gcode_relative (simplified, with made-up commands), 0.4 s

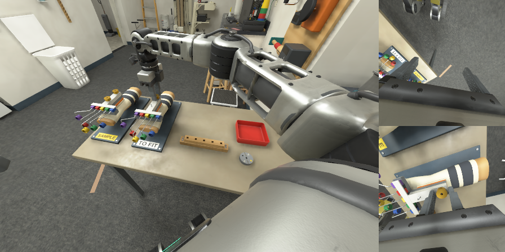R 599 -159 955, 0 0 -100, 69 -72 0, 32. L 334 227 1095, 0 0 -100, 0 100 0, 110. Base. Head -31 47. Camera 108 -41 1275, 59 -35 -73, -51 -86 0

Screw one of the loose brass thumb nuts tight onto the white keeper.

T1 G91 G1 X0.0 Y0.0 Z0.0 A0.3 B-0.2 C47.8 S32.2
